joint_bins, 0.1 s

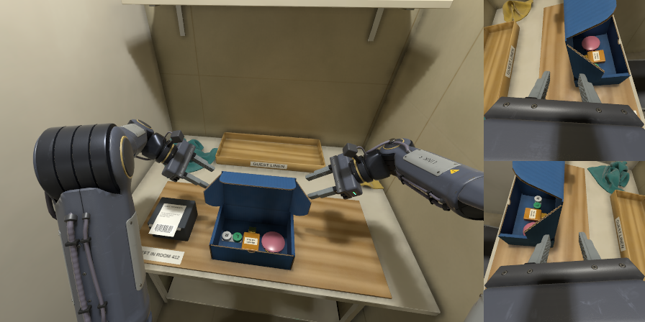R joints -8 36 -7 77 -143 -69 -121, 549 -51 198, 1 77 -64, 95 20 26, 50. L joints -10 29 -45 84 51 85 41, 511 255 197, 19 -74 -64, -97 -4 -25, 50. Torso joints 439. Base. Camera 56 23 664, 75 20 -63, 26 -97 0

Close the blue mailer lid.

127 128 128 130 128 129 128 116 126 127 128 130 127 127 128 116 128 128 128 128
